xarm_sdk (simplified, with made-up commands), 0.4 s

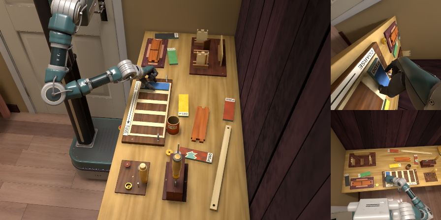R 401 -139 37, 58 -2 -81, 3 100 -1, 27, tips 15 18 124, 15 77 125, 6 44 69, -10 40 61, -21 39 56. Base. Camera 549 -1275 1094, -5 67 -74, 100 8 0
arm.set_servo_cartesian([401.1, -139.0, 36.6, -179.3, 35.8, 178.9])
arm.set_gripper_position(243)
arm.move_thumb(15.2, 18.1, 124.1)
arm.move_index(15.3, 77.4, 125.2)
arm.move_middle(6.0, 43.8, 69.3)
arm.move_ring(-9.6, 40.2, 61.2)
arm.move_little(-21.1, 39.5, 55.5)
base.move(0.0, 0.0, 0.0)

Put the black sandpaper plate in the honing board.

arm.set_servo_cartesian([401.1, -139.0, 56.5, -179.3, 35.8, 178.9])
arm.set_gripper_position(300)
arm.move_thumb(15.2, 13.8, 124.1)
arm.move_index(15.3, 80.1, 125.1)
arm.move_middle(6.0, 43.7, 74.4)
arm.move_ring(-9.6, 40.4, 65.8)
arm.move_little(-21.2, 38.7, 59.2)
